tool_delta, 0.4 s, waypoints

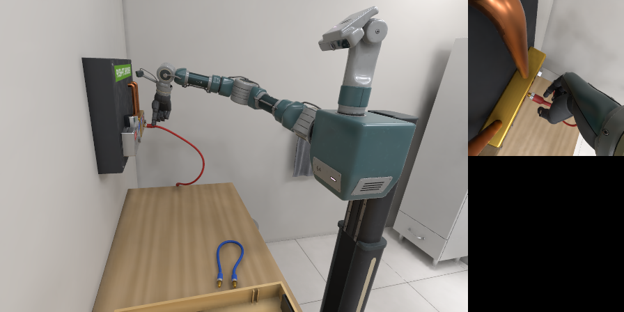R -331 259 1052, -13 88 -46, -21 42 88, 13, tips 15 27 124, 15 67 125, 6 43 75, -10 40 66, -22 39 59. Base. Camera 635, 2 34 94, 100 -6 0

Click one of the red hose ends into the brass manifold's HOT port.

R499500499500500500501t500500500i499500500m500500500r500500500l500500500 B500500500
